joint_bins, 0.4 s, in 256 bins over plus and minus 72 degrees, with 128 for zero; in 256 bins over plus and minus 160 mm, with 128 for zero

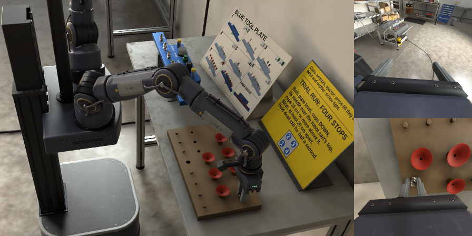R joints 30 50 -37 43 15 76 -52, 470 -638 24, 0 0 -100, 1 100 0, 17. L joints 113 -11 11 101 -58 89 -69, -169 474 297, -86 -32 -41, -35 94 0, 110. Torso joints 485. Base. Camera -10 -1421 1102, 23 72 -66, 97 -25 6

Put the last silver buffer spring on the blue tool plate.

127 124 128 123 126 137 129 27 128 128 128 128 128 128 128 255 128 128 128 128
